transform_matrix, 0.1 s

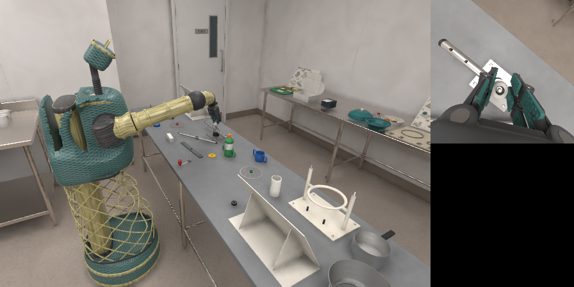R 886 266 144, 34 21 -92, 51 -86 0, 29. Base. Camera 177 -1561 930, 32 83 -46, 94 -35 1
matrix: 0.787 0.512 0.344 0.886 0.467 -0.859 0.209 0.266 0.403 -0.003 -0.915 0.144; gripper: 0.029
base: 0.000 0.000 0.000

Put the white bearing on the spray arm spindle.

matrix: 0.786 0.512 0.345 0.885 0.468 -0.859 0.209 0.268 0.403 -0.003 -0.915 0.122; gripper: 0.021
